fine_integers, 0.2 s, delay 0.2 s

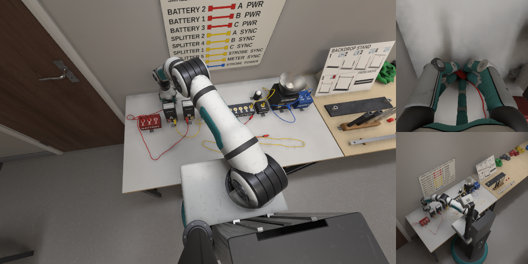R 688 248 776, 4 -5 -100, -60 80 -6, 26, tips 0 -21 146, 18 -6 146, 11 16 146, -13 19 147, -19 -6 145. Base. Camera 5 178 1659, 44 -8 -90, -17 -99 0
68760,24759,77613,-9858,29607,-926,2573,0,-2094,14607,1803,-597,14566,1123,1552,14553,-1272,1856,14656,-1930,-598,14539,0,0,0

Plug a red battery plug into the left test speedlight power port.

68770,24692,77833,-9602,28858,-3646,2087,0,-1873,14554,1716,-546,14550,1011,1456,14568,-1134,1525,14530,-1813,-551,14526,-1,-25,-3
